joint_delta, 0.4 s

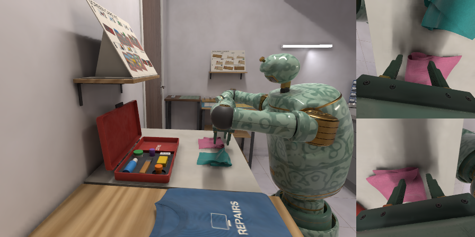R joints 113 63 -92 139 123 -98 16, 403 -205 39, 4 14 -99, -100 0 -4, 48. L joints 112 -1 -91 105 117 -96 45, 404 -109 38, 5 -15 -99, 100 0 5, 59. Torso joints 156. Base. Camera 534 934 427, 10 -96 -24, -99 -10 1

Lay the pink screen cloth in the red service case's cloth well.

R453496488493433527487500 L466500480489459515484500 B500500500
